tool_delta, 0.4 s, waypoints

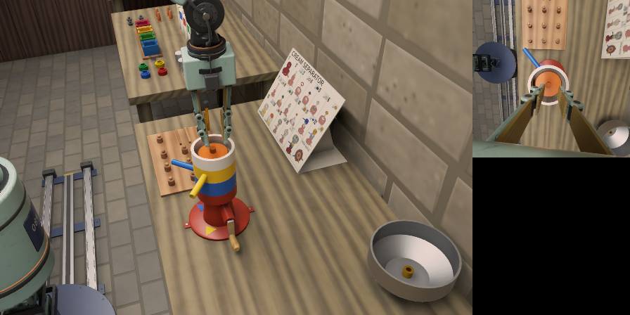R -84 663 927, 1 100 0, 98 -1 18, 36. Camera 974, -3 62 78, 100 4 0

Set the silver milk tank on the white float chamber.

R447575491499497487509
